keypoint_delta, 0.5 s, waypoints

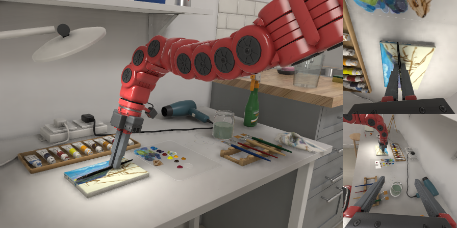R 306 69 1095, -80 56 -21, -34 -13 93, 80. L -134 359 761, -24 95 -18, 77 7 -63, 6. Camera 388, 1 27 96, 100 -5 0

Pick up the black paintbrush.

R500500500 L508467504508505521517506513
